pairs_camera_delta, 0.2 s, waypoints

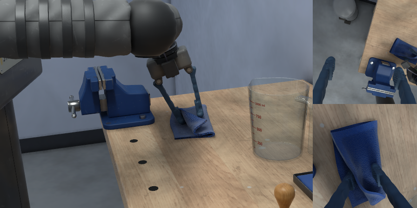R 81 25 1247, 37 88 30, 93 -35 -12, 30. L 4 -314 1391, 7 95 32, 29 29 -91, 124. Camera 1336, -7 -94 -32

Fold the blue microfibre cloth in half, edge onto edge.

R: position x=-6 y=+0 z=+0 rotation rx=+0.1 ry=-0.9 rz=+2.6
